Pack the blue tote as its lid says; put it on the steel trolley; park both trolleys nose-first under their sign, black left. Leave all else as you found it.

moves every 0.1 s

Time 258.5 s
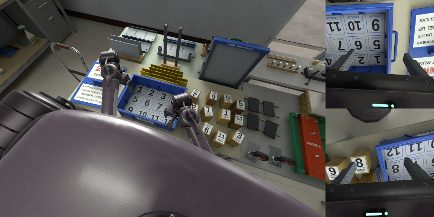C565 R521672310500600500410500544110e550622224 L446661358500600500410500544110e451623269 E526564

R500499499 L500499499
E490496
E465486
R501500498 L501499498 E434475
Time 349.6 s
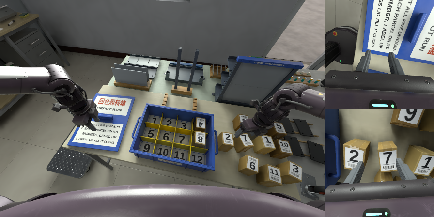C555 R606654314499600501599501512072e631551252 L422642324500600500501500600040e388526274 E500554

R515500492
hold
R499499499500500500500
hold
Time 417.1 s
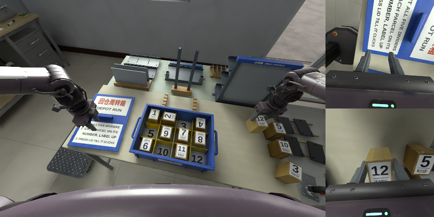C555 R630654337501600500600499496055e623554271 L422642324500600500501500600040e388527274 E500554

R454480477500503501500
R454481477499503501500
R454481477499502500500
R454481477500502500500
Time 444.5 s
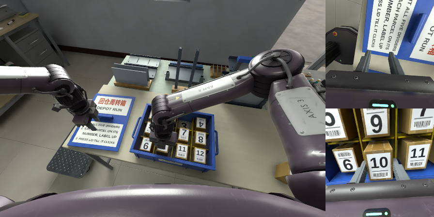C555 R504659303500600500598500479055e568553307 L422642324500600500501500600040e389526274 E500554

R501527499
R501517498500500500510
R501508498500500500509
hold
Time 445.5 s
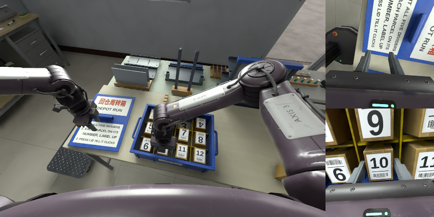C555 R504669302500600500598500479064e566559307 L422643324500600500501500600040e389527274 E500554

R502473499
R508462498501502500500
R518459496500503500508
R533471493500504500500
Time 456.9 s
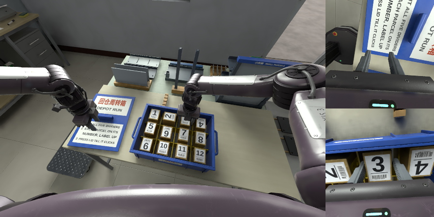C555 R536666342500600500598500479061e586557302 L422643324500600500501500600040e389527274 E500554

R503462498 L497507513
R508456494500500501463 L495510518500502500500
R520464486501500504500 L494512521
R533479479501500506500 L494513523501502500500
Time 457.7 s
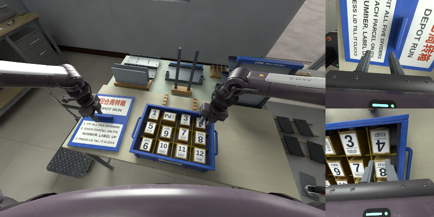C555 R558648327486599503597515479024e617548279 L415654343501600499507501600040e401532289 E500554

R541504471502500508500 L495505513e523496516
R539503473501500507500
R523501483501500505500 L499499498
R507500493
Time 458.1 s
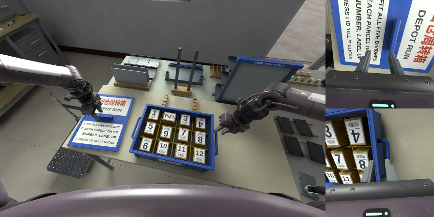C555 R572650318475597506595526480024e629550258 L414655347500600500508500600040e405531293 E500554

hold
hold
hold
hold
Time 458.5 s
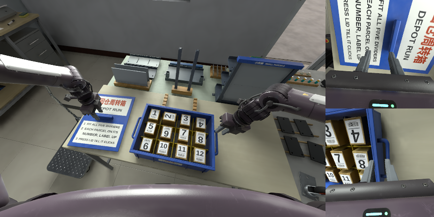C555 R573650317475597505595525480024e629550258 L414656347500600500508500600040e406531292 E500554

L501498497
L501497496
hold
hold
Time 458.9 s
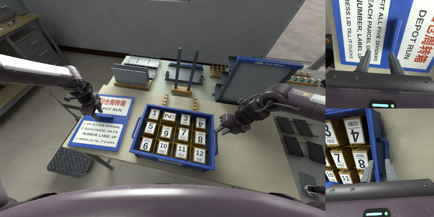C555 R573650317475597505595525480024e629550258 L414655346500600500508500600040e405530292 E500554

L498500498
L495499489503498500500
L490499478505495499500e476499481
L483499466508492498500
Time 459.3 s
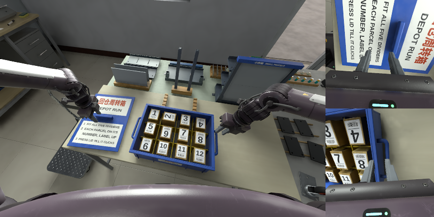C555 R573650317475597505595526480024e629550257 L412655341501600504505496600040e400529287 E500554

L478499458510490498500
L478499455511489498500
L478499457510489497500
L482499463509491498500e472508446
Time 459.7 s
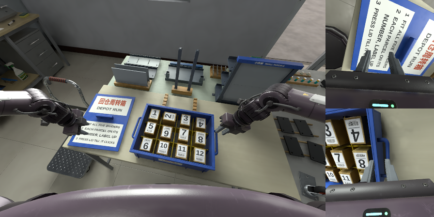C555 R573650317475597505595525480024e629550258 L403655323503598520488481597040e381530264 E500554

L486499469507493499500e482505456
L488499472506494499500
R501500500 L487500471507493498500
L485500468508491498500
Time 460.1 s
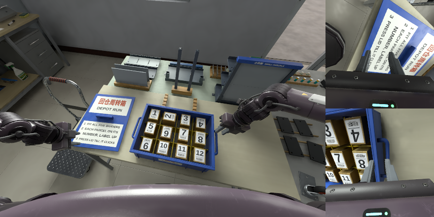C555 R573650318475597505595525480024e629550259 L397655311503595531477470593040e376529247 E500554

L485499470507492498500
L489501482505495499500
L495503499502499500500
L504506521496505501500
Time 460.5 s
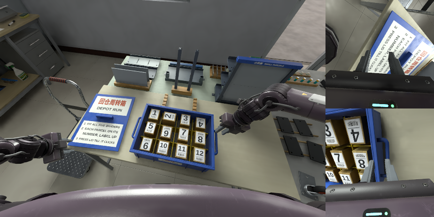C555 R573650318475597505595525480024e629551259 L392656304502592539469464588040e377525245 E500554

L511507533492508502500e486544498
L509504528493507502500e487549493
L506501519496505502500e490549486
L503499514497503502500e493561480
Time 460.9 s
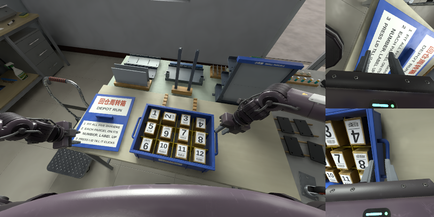C555 R573650317475597505595525480024e629550258 L396658316503595530480471594040e372543241 E500554

L503499513497502501500e500579479
L505501513497503500500e508577490
L505504513496504501500e513563504
L509503522495505502500
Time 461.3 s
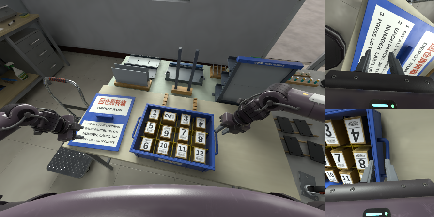C555 R573649318475597505595525480024e629550259 L398659323503597525485476596040e374573237 E500554

L511503527494506502500
L512503530494507501500
L512504535494508502500
L514505541493509502500e531513561
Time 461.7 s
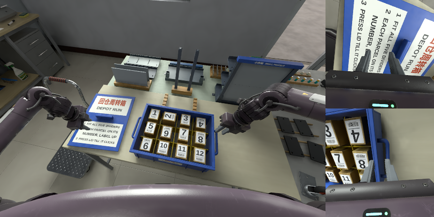C555 R573649318475597505595525480024e629550258 L403661337503599515496485599040e384588255 E500554

L516504543492510502500e531496566
L514503542492509503500e533485565
L510501536494507503500e534484554
L507500528496506502500
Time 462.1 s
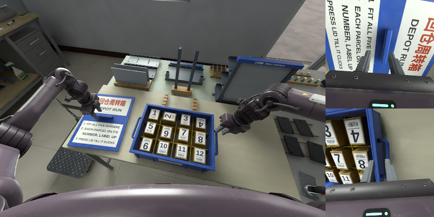C555 R573650317475597505595525480024e629550258 L409664354501600502510498599040e398585280 E500554

L504500515498503501500
hold
hold
L499499498500500500500
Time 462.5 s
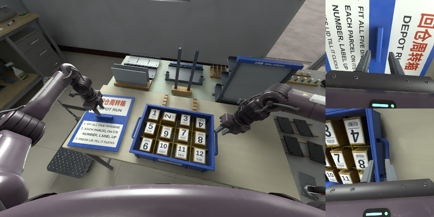C555 R573650317475597505595525480024e629550258 L410664359500600500513500599040e403583286 E500554

hold
hold
hold
hold
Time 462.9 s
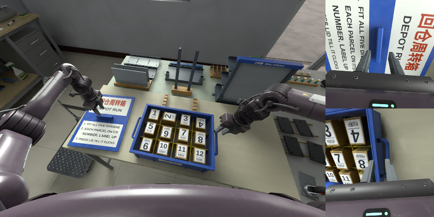C555 R573650317475597505595525480024e629550258 L410664359500600500513500599040e404583287 E500554

L500510498
L501522497
L502528497
L501529498501499500500
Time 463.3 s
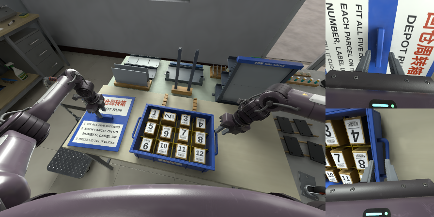C555 R573650317475597505595525480024e629550258 L410672359500600500513500599040e406585287 E500554

L500527498
L499522498
L500512498
hold
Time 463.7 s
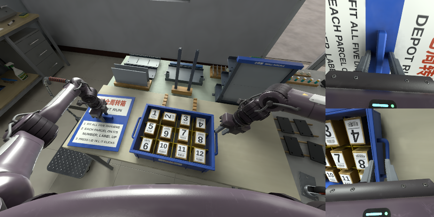C555 R573650317475597505595525480024e629550258 L410682358500600500512500599040e409588287 E500554

hold
L500498499500500500460
hold
hold
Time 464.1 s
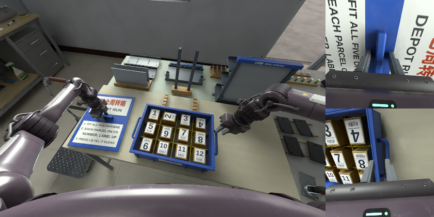C555 R573650317475597505595525480024e629550258 L410682359500600500512500599040e409588288 E500554

hold
hold
hold
hold
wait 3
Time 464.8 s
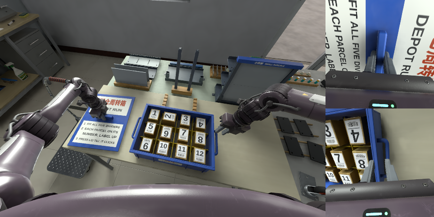C555 R573650317475597505595525480024e629550258 L410682358500600500512500599016e409588288 E500554

L500487498
L501473498
L500458498
L500449499500501500500
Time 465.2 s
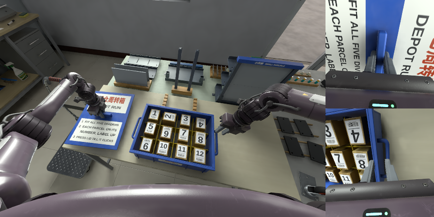C555 R573650317475597505595525480024e629550258 L411672358500600500512500599016e405586286 E500554

L500452499500502500500e487473505
L501461499500504500500e486464507
L502467497500505500500e488464506
L510468495500509500500e492467506
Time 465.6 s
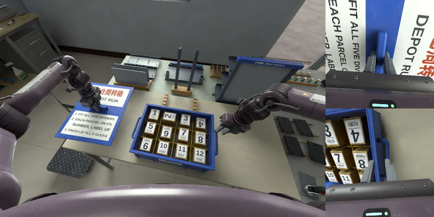C555 R573650317475597505595525480024e629550258 L411654358500600501517499598016e398572287 E500554

L519471492500514500500e495472505
L524482490500517500500e498479504
L527493489500518500500e502485506
L535498487500518500500e505486508
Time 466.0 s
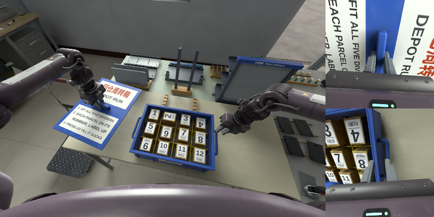C555 R573650317475597505595525480024e629550258 L421647355500600500541500591016e395562287 E500554

L543500486500518500500e509484511
L546500484500518500500e512483513
L547500484500517500500e515483514
L547500483500518500500e518483516
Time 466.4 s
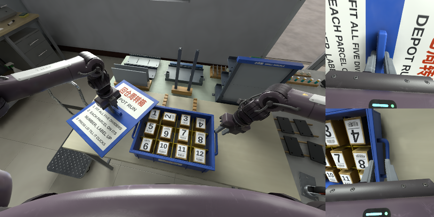C555 R573650317475597505595525480024e629550258 L440647348500600500564500577016e399555291 E500554

L546500483500518500500e520488516
L546499484500518500500e522497515
Re498499504 L546501484500518499500e523501515
L545501484500518499500
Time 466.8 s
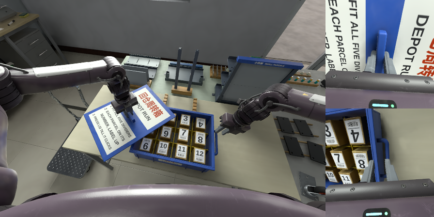C555 R573650317475597505595525480024e629550258 L461649341500600500583500555016e408552298 E500554

L545499485500517500500
L546499484500517500500
L546500484500518499500
L545501483500518499500
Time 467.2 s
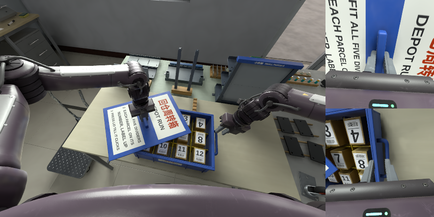C555 R573650317475597505595525480024e629551258 L481649335500600500595500530016e420553303 E500554

L545501483500518500500
L545500484500518500500e540499510
L545500484500518500500
L544500484500517499500
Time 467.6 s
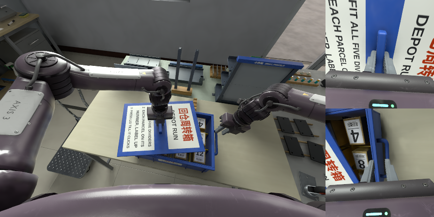C555 R573650317475597505595525480024e629550258 L502650328499600500600501502016e437553307 E500554

L543500484500517499500
L535499487501514500500
L526499490501510500500
L513499495500505499500
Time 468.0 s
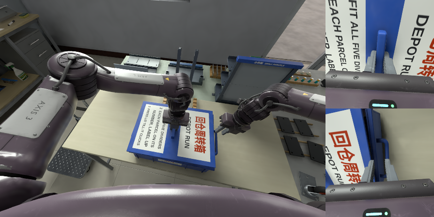C555 R572650317475597505595526480024e628550258 L518651322499600501598501480016e451554308 E500554

hold
hold
L498498499500500500500
hold
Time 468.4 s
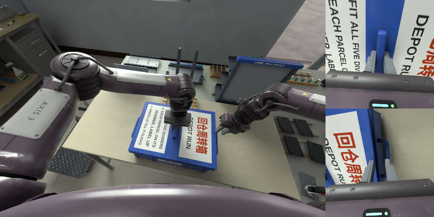C555 R572650317475597505595525480024e629550258 L519651322500600500598500479016e452554308 E500554

L499503498
L497508499
L497509499
L498508499
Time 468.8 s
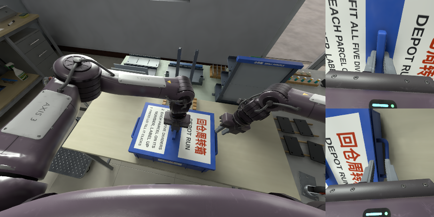C555 R572650317475597505595526480024e628550258 L518654322500600500598500479016e452556308 E500554

L499508499
L499509498
L499513498
L498517498
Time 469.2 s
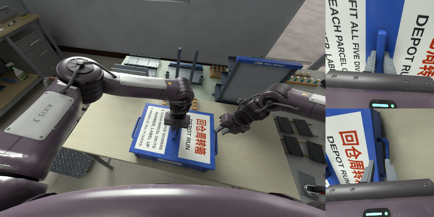C555 R573650318475597506595525480024e629551259 L519656323500600500598500479016e453557308 E500554

L498517498
hold
hold
hold
L498511498
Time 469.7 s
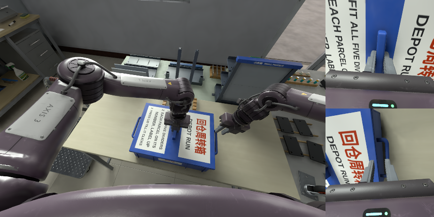C554 R573650318475597505595525480024e629551260 L519656324500600501598500479016e453557309 E500554

L498506498
L499501498
L499497498
L499496498
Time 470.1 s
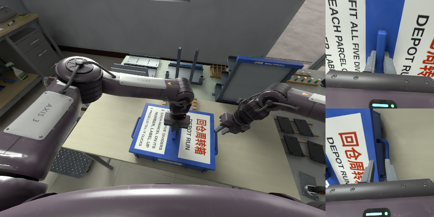C555 R573650317475597505595525480024e628550258 L519655322500600501598500479016e452557308 E500554

hold
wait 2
L499497498500501500514
hold
hold
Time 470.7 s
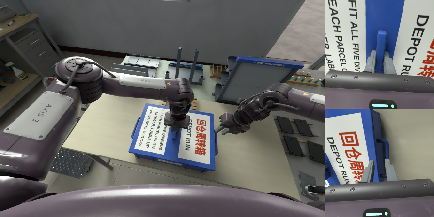C555 R572650317475597505595525480024e628550258 L518656322500600500598500479016e452557307 E500554

hold
hold
hold
hold
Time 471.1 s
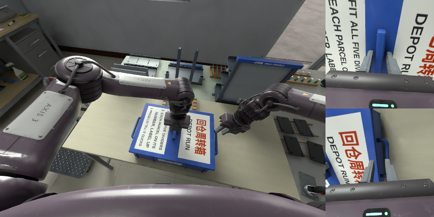C555 R572650317475597505595525480024e628550258 L519655322500600500598500478030e452556308 E500554

hold
hold
hold
L498500499
L497500500
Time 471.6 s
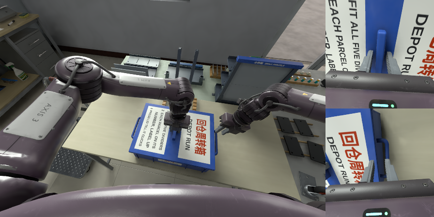C555 R572650317475597505595525480024e628550258 L518655322500600500598500478030e452556308 E500554

hold
hold
L499500499
L499499499
R500500498 L499490498
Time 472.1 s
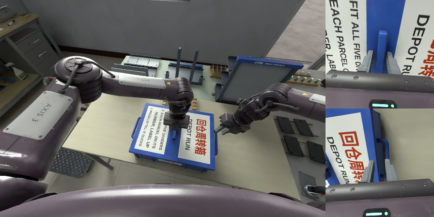C555 R572650317475597505595525480024e628550258 L518655322500600500598500478030e452557308 E500554

L498479499500500500494e500483501
R500501497 L489473501500499499500e487477502
R501502496500500501500 L476472503499499497500e471482500
R501503495500500502500 L463483506498500495500e457491498
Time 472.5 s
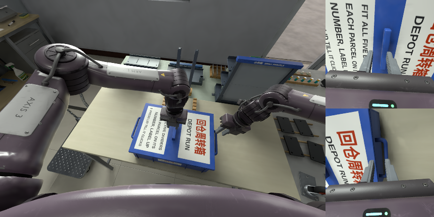C555 R573650316474597505594526480024e628551257 L513645323502600500598498479030e444548308 E500554

R500503494 L454495509499501494500e448498494
R501504494501500502500e502500495 L451501509499500493500e447499490
R502505493501500502500 L452503509498500493500
R503506492501500502500 L452503509498500494500
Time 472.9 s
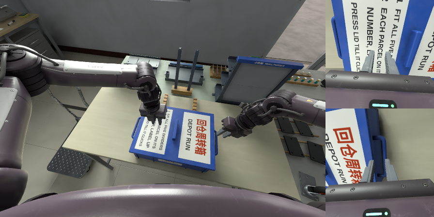C555 R574653314471596506594529480024e630552254 L493644328512599498597488479024e421548304 E500554

R504507491500500502500 L452503508499500494500
R503505493500500502500 L452501509499500493500
R502504494501500502500 L451503509499500493500
R502503495 L455511508498500493500
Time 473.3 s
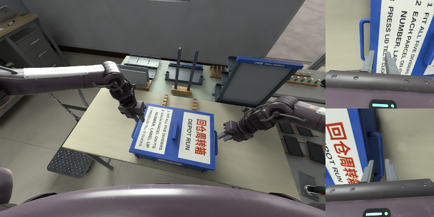C555 R576656311468595506593532480024e631553250 L472646333522597496595478479024e402549294 E500554

R501503495500500501500 L462519507498500492500
R501502496500500501500 L475524505499500492500
R501501497 L490525502499500494500
L498516499
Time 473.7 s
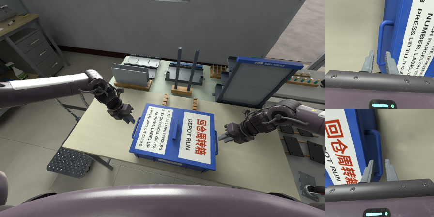C555 R577657310467594507592533480024e632553249 L461656335533594493592467480024e396555289 E500554

L500505499
R500500499 L500500499
hold
hold
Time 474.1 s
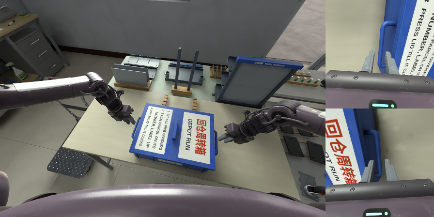C555 R577657310467594507592534480024e632553249 L461657335533594493592466480024e396556289 E500554

hold
R499499499 L500499499
R498499499 L501499499
hold
hold
